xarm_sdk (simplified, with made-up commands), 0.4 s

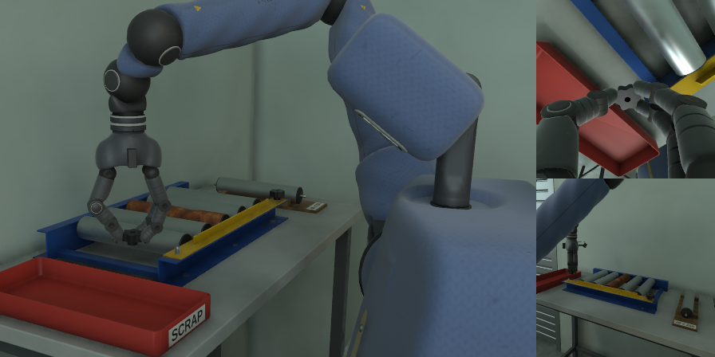R 563 -280 98, 0 0 -100, -84 -54 0, 21, tips 0 -22 175, 15 19 176, -15 23 178. Base. Camera 118 646 416, 20 -96 -21, -98 -22 3
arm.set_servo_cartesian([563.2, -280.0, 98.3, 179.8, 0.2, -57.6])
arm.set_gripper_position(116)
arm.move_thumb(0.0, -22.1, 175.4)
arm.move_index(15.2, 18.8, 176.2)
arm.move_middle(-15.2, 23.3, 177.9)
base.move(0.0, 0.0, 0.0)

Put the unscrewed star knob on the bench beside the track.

arm.set_servo_cartesian([587.1, -273.5, 81.0, 180.0, 0.1, -92.7])
arm.set_gripper_position(33)
arm.move_thumb(0.0, -0.7, 165.8)
arm.move_index(15.2, 5.8, 171.3)
arm.move_middle(-15.2, 3.1, 170.8)
base.move(0.1, 0.0, 0.0)
